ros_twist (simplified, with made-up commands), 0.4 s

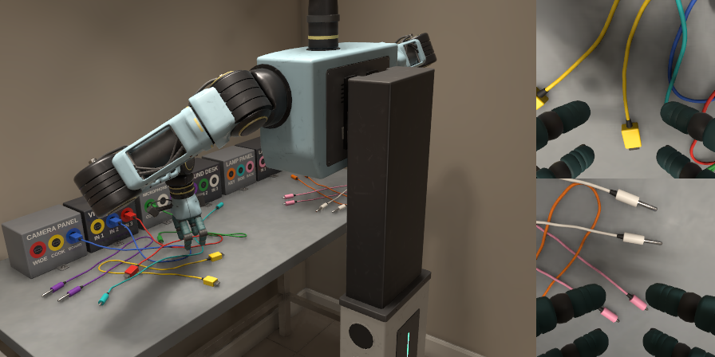R 331 -368 140, 0 0 -100, -26 97 0, 24, tips 19 -20 109, 19 20 109, -19 20 109, -19 -20 109. L 359 131 64, -3 -8 -100, 89 -45 0, 45, tips 19 31 115, 19 -31 115, -19 -31 115, -19 31 115. Base. Camera -559 895 641, 62 -71 -33, -77 -64 -4

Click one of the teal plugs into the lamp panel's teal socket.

right_twist: {linear: {x: 0.000, y: 0.000, z: 0.000}, angular: {x: 0.00, y: 0.00, z: 0.00}}
right_gripper: {position: 0.024}
right_thumb: {thumb_x: 0.000, thumb_y: 0.000, thumb_z: 0.000}
right_index: {index_x: 0.000, index_y: 0.000, index_z: 0.000}
right_middle: {middle_x: 0.000, middle_y: 0.000, middle_z: 0.000}
right_ring: {ring_x: 0.000, ring_y: 0.000, ring_z: 0.000}
left_twist: {linear: {x: -0.002, y: 0.000, z: 0.074}, angular: {x: 0.14, y: -0.07, z: -0.01}}
left_gripper: {position: 0.025}
left_thumb: {thumb_x: 0.000, thumb_y: -0.011, thumb_z: -0.006}
left_index: {index_x: 0.000, index_y: 0.011, index_z: -0.006}
left_middle: {middle_x: 0.000, middle_y: 0.012, middle_z: -0.006}
left_ring: {ring_x: 0.000, ring_y: -0.013, ring_z: -0.006}
cmd_vel: {linear: {x: 0.000, y: 0.000}, angular: {z: 0.000}}
